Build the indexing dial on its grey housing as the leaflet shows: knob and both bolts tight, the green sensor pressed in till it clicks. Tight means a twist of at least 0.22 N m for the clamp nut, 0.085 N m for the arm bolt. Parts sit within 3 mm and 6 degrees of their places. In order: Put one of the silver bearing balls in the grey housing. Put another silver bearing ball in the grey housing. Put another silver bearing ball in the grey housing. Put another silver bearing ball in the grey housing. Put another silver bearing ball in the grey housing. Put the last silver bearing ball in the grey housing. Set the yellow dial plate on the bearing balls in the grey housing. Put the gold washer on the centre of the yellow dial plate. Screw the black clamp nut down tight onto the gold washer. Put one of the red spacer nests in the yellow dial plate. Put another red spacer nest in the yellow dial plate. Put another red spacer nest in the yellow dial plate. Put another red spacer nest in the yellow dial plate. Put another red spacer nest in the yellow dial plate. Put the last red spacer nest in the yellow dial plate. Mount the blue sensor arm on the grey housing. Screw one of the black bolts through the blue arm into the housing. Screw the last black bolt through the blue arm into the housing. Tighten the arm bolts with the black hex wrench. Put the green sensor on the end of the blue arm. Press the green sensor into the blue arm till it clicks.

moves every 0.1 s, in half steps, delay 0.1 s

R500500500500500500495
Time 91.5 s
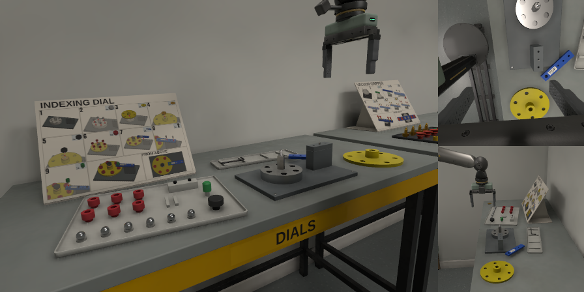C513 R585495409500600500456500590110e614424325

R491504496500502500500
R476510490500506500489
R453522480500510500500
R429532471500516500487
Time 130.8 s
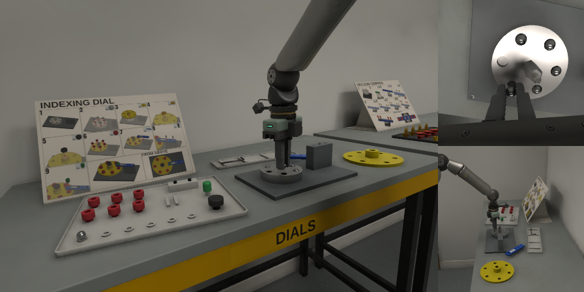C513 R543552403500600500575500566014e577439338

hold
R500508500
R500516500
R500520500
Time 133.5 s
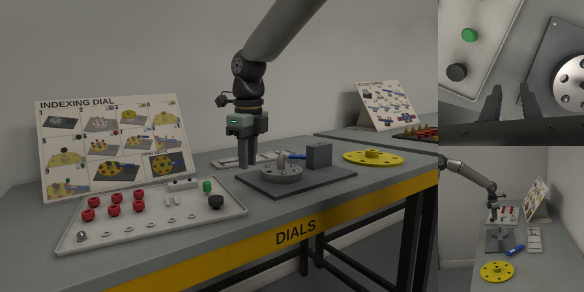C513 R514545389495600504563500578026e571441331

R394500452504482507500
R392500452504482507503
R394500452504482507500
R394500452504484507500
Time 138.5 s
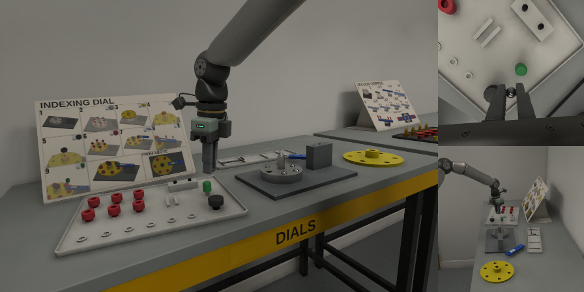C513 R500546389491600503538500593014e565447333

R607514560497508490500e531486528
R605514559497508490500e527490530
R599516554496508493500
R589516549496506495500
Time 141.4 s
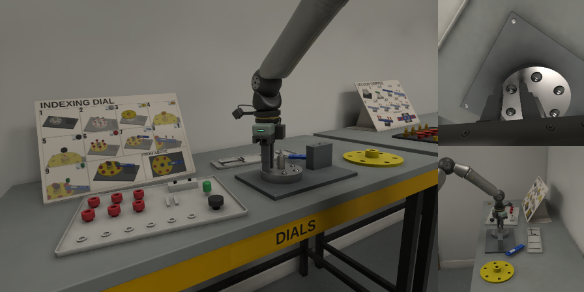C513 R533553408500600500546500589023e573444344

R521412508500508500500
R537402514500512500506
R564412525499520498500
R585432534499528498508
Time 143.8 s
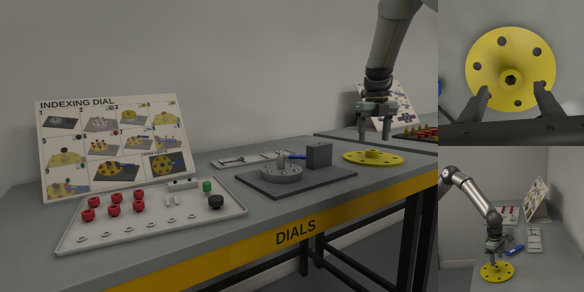C513 R630548449500600500600500495065e601450373

R500514500
R500530500
R498544501
R500550500
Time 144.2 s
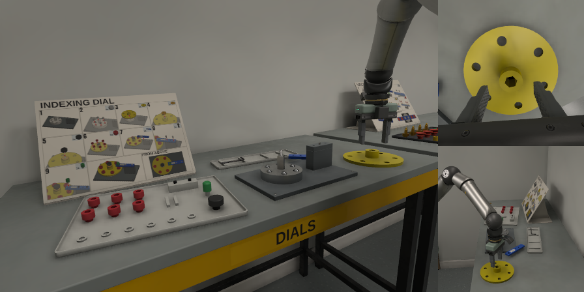C513 R630551449500600500600500495065e601451375

R501544502
R500534500
R500516500
R500506500
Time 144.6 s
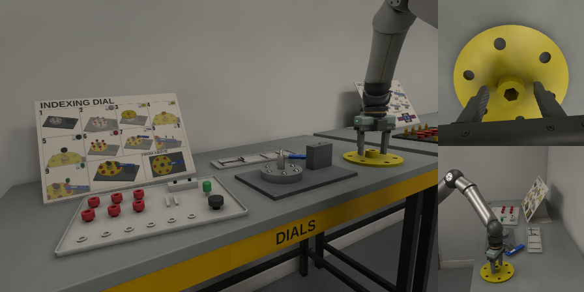C513 R630561449500600500600500496065e600455378

R500500500
R500500500500500500460
R500500500500500500460
R500500500500500500460
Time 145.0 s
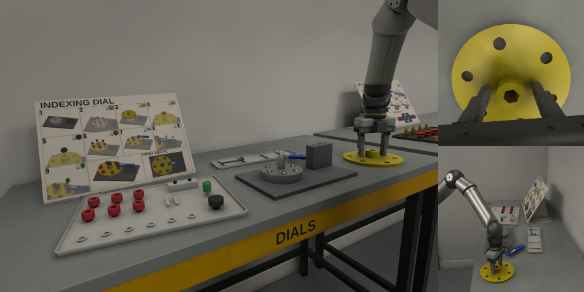C513 R630561449500600500600500496047e600455378

R500500500500500500490
R500500500500500500490
R500500500500500500490
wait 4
R500490500
R498478499
R486454494
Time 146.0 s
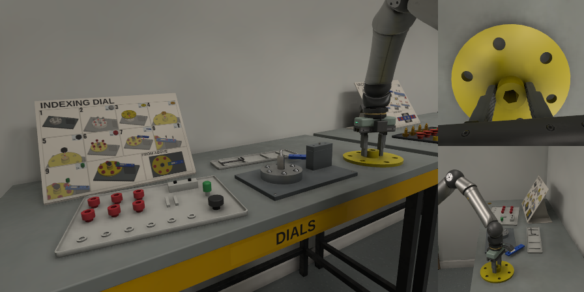C513 R630561449500600500600500495042e600455378

R469434488500502500500e481470462
R444414479
R425410472500504500500
R415414464500504500500
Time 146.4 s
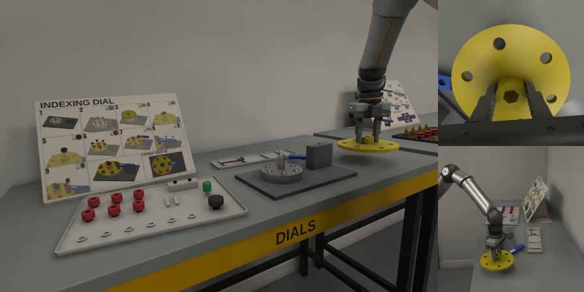C513 R621546446500600500600500494042e597449370

R406422463500504500500
R399432461500504500500
R394444458500504500500
R389464455500506500500
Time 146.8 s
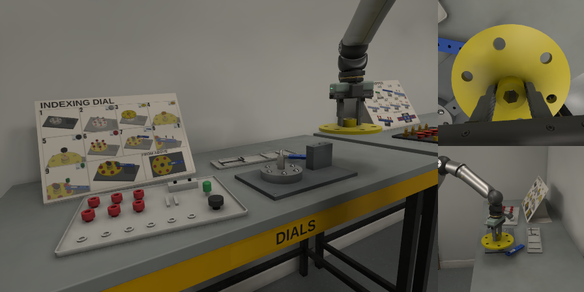C513 R597529436501600500599499490042e590438351

R387482454501506502500
R385496455499504502500
R387506454498504501500
R385516455500506500500
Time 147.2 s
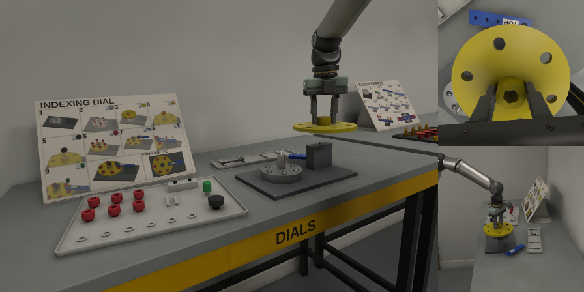C513 R573528425500600499599500486042e584437342

R387522454500506500500
R396524457500504500500
R408522462500504500500
R429516471
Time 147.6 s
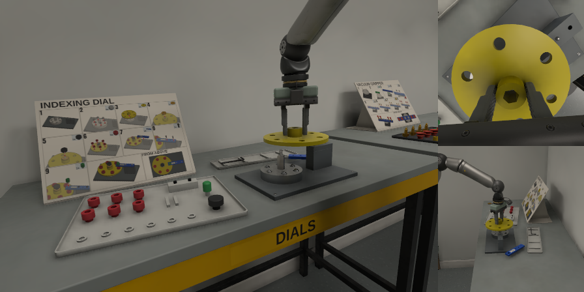C513 R550534416501600500598499481042e576440337

R453510480501502502500
R479504492
R495498497500500500500
hold
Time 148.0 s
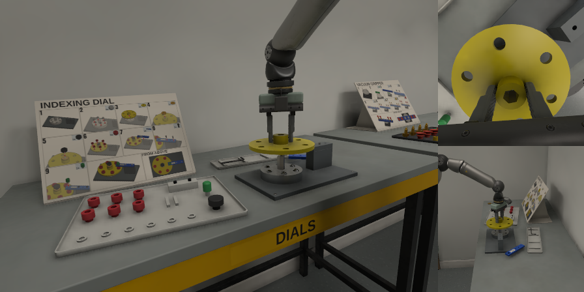C513 R543536413500600500598500481042e573441336

hold
hold
R502512499
R502528499
R502532499
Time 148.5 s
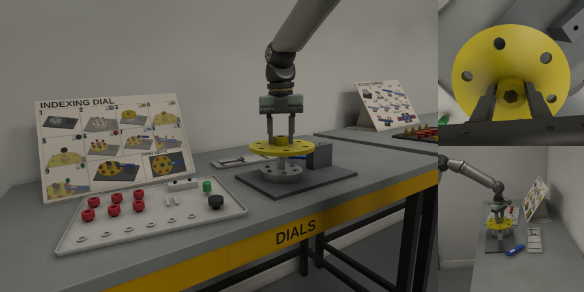C513 R543540413500600500598500481042e572442336

R500526500e483512505
R500526500
R500530500
R500532500
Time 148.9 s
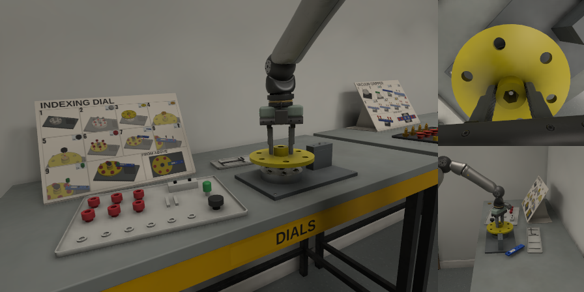C513 R543546413500600500598500481042e569444337

R500526500
R500514500
hold
hold
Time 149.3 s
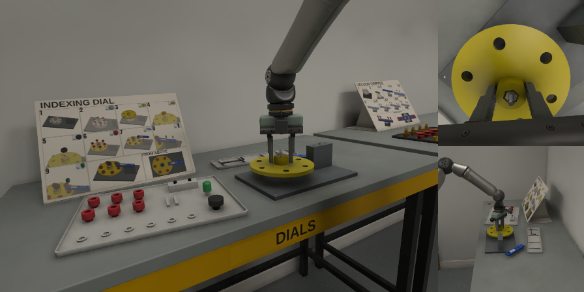C513 R543551413500600500598500481042e567446339

R502502499500500500510
hold
hold
hold
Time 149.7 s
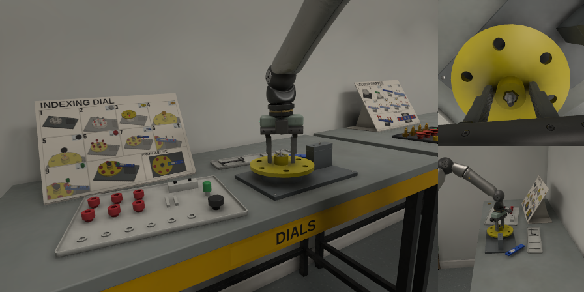C513 R543551413500600500598500481052e567446339

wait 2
R500484500
R498466499
R493448496500498500500
R480438489502492499500
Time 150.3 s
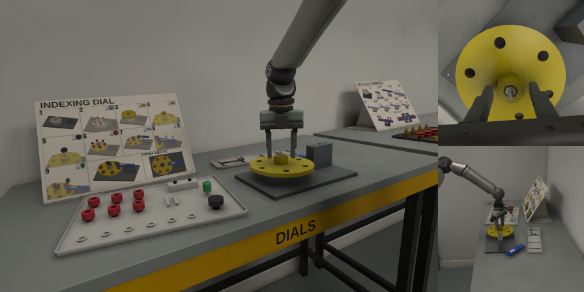C513 R543544412500600500598500481052e570444337

R454444470508482498500
R423456450512472499500
R403472439515466500500
R401486439515464500500
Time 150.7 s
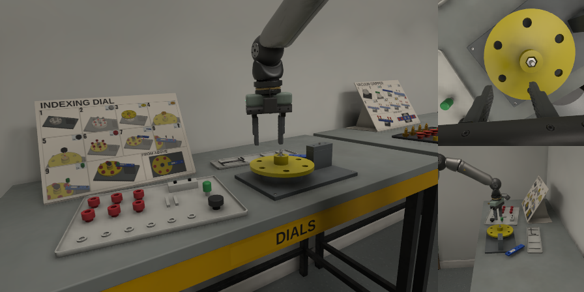C513 R528535403500600508600500500052e571440327

R400494437515462500500
R398498436513462502500
R396500435514462504500
R396500435514462504500
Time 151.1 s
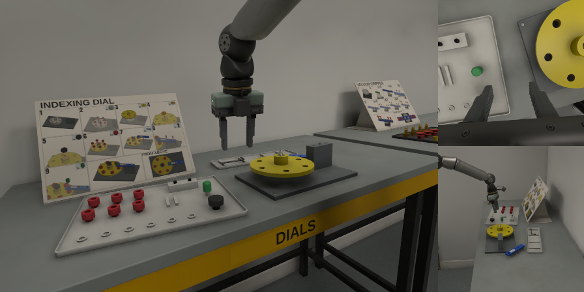C513 R506534388495598518596500529052e567441318

R396498435514464506500
R398498436514464506500
R398500436512462507500
R395500433511462509500
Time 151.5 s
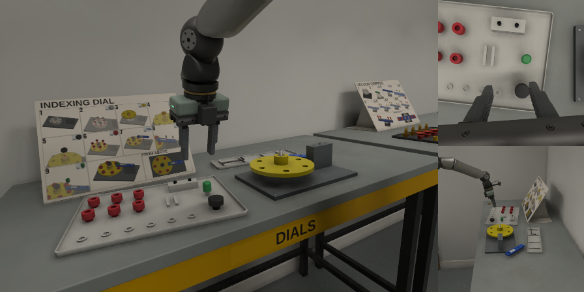C513 R486533376486596525586499552052e564444313

R396502435512464511500
R395504433512462511500
R395510433512462511500
R395514433510464512500
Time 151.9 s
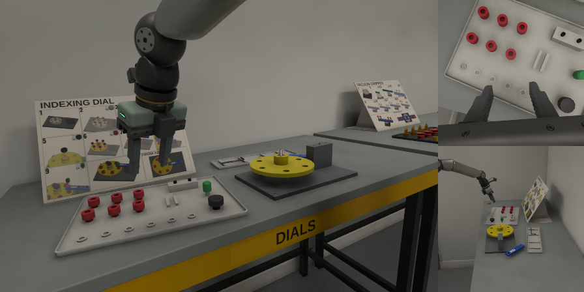C513 R463534360471592527567500574052e558449308

R397520432508464512500
R397524434508464512500
R397530434506464515500
R399534434504464515500
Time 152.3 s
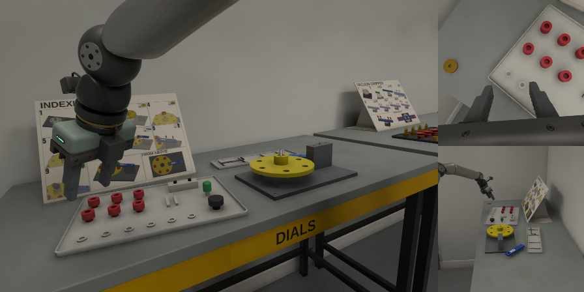C513 R437540343455587521541499591052e547461307

R402540437504464515500
R404544436504466513500
R412542440502468514500
R422538448501472512500
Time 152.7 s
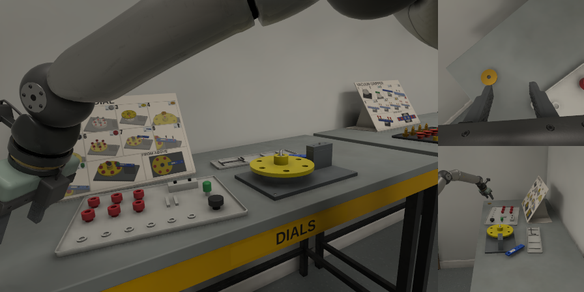C513 R419548330444582512520499598052e539473309

R441528463501480510500
R460520476500486506500
R482508489499492504500
R495504497
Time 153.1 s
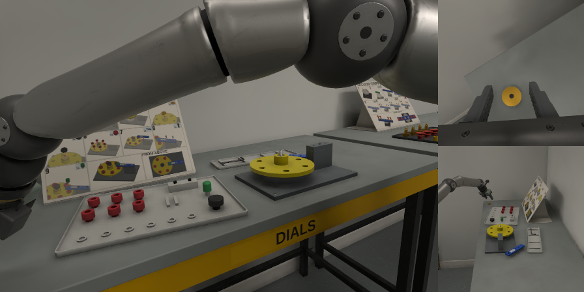C513 R408553322438578504505500600052e533489311

hold
hold
R500520500
R498538501
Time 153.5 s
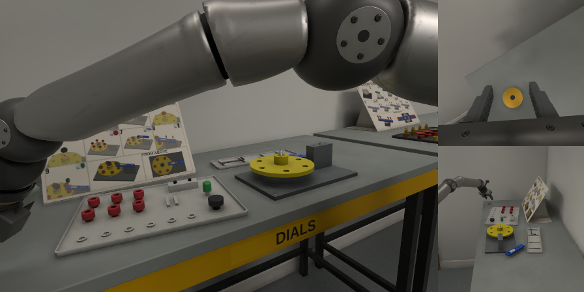C513 R408554322437578503505500600052e533489312

R499548502
R501542502
R501526502
hold
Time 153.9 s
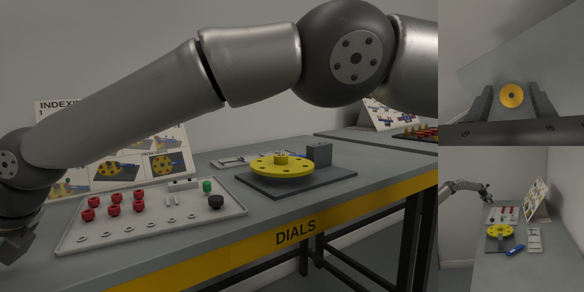C513 R408563322437578503505500600052e531494312

hold
R500500500500500500460
R500500500500500500460
R500502500500500500465
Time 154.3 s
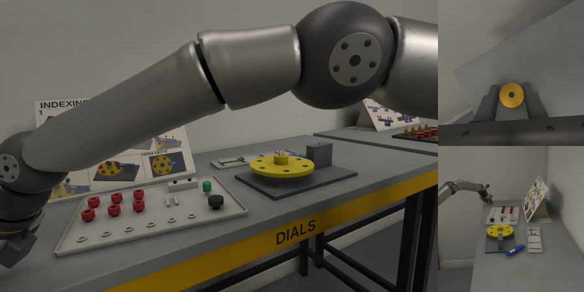C513 R408563322437578503505500600035e531494312

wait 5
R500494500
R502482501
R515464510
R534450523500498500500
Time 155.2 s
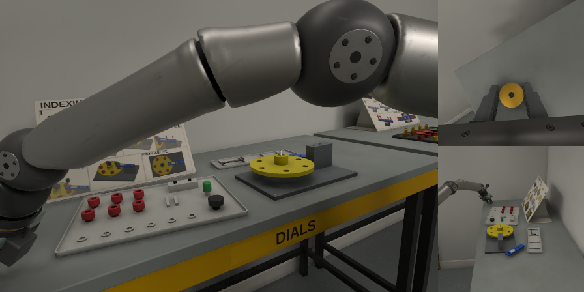C513 R408561322437578503505500600035e533489312

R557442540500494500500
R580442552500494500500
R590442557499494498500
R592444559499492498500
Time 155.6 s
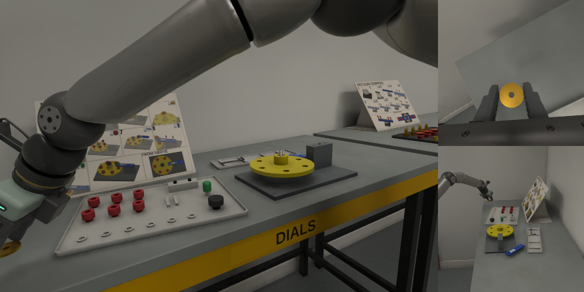C513 R420550331437577502502500600035e540472318

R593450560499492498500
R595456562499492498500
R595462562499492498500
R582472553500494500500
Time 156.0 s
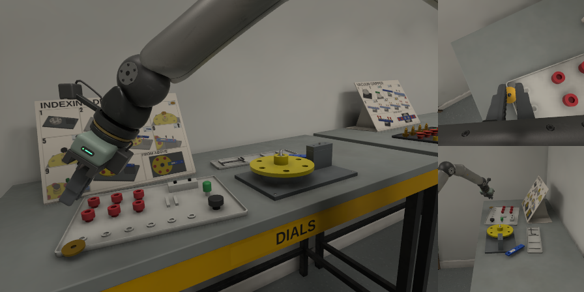C513 R440539344437578498497500600000e557453331

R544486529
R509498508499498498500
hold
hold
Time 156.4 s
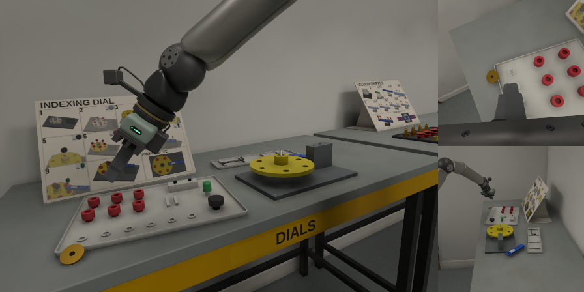C513 R451535351437578496493499600000e566447337

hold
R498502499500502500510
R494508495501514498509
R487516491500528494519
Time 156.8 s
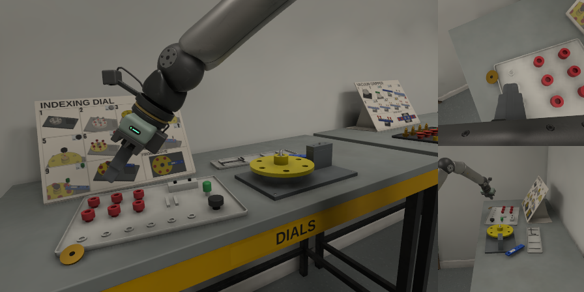C513 R450535351437578497494499600006e565447337

R478524483501544489500e452518406
R474532481500558485519e440534386
R469538474499572484500e427560371
R464542471497584482509
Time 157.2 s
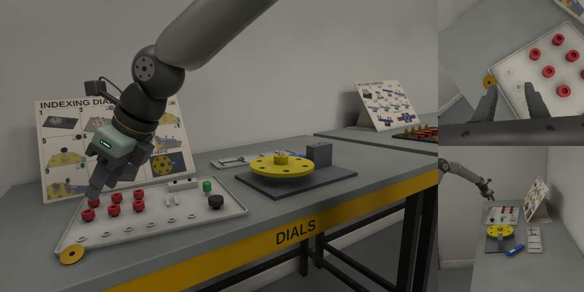C513 R447540348445583515525499597042e556451318

R463542467495586483500
R467540464493580483500
R476534469494566487504
R483528478495548491500
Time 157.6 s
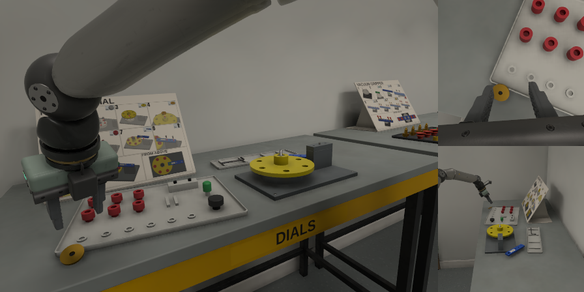C513 R439550340478590538580495560055e537480299

R490516486496528495500
hold
R499500498500502500500
hold
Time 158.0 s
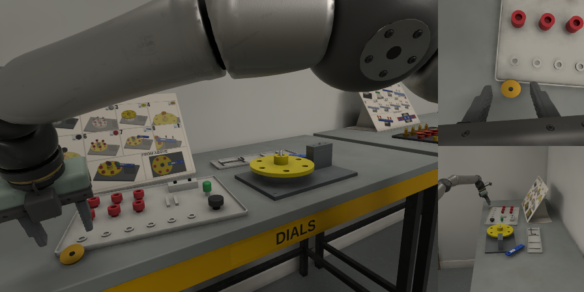C513 R437553338488591539589493545055e533489301

hold
R500510500
R500522500498500501500
R502534499
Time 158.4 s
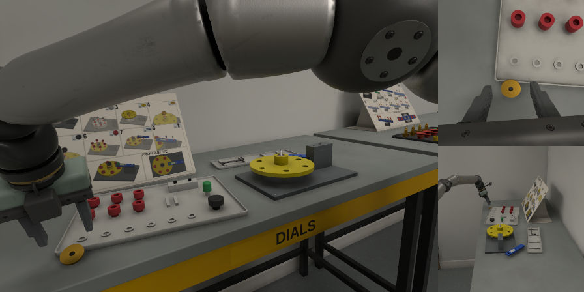C513 R437554338488591539589493545055e533490301

R502538501
R500534500
R500526500
R500514500
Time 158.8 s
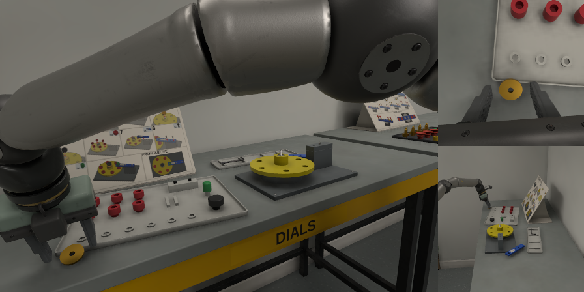C513 R437562338488591539589493545055e532492300

hold
R500500500
R500500500500500500460
R500500500500500500460
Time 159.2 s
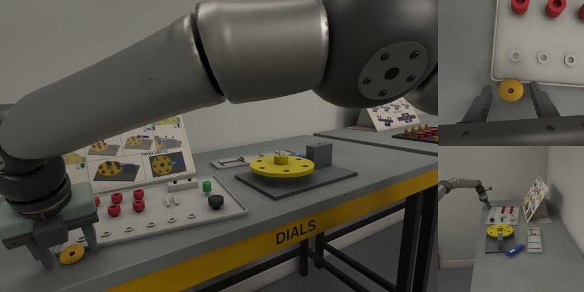C513 R437563338487591539589493545054e532493300

R500500500500500500460
hold
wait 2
R500492500
R502482501
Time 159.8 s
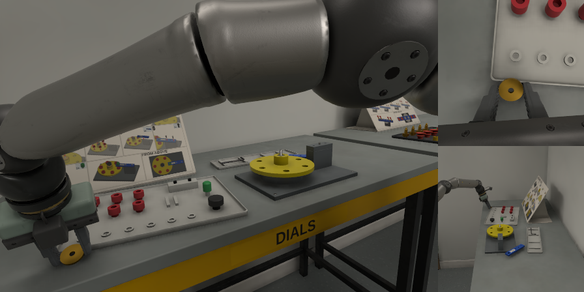C513 R437563338488591539589493545035e532492300

R514466511498498499500
R531452520496498499500
R554442536493498498500
R573442550493496496500
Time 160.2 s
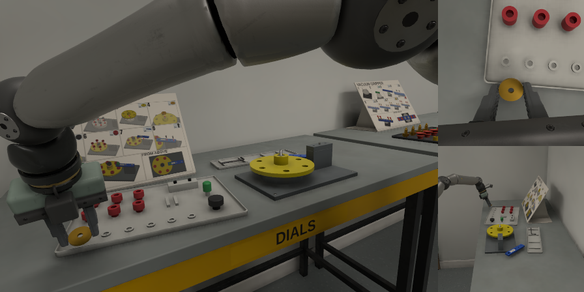C513 R442555341487592536589494546035e535485300

R584446559493496496500
R588450560491496496500
R590454559491496496500
R591460563490496495500
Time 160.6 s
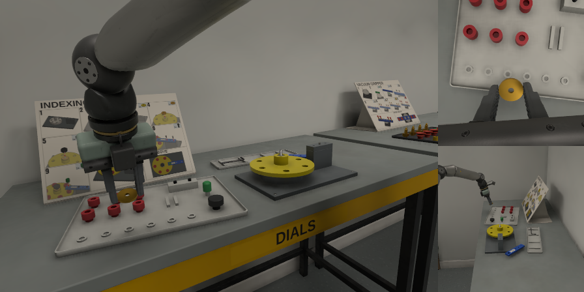C513 R463542356488595529587495550035e549459305

R591468563490496495500
R594476564490496495500
R596482566490496495500
R596486566490496495500
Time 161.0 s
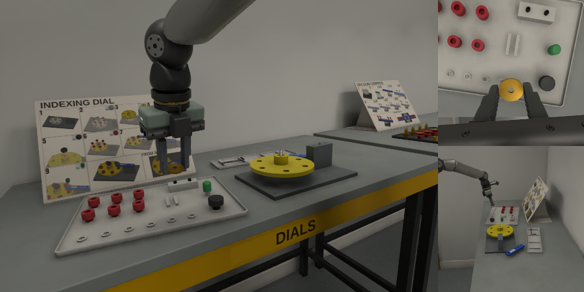C513 R480537368490597522585496553035e558449312

R594492566490496495500
R596496566491496496500
R596500566490496495500
R597500568490496495500
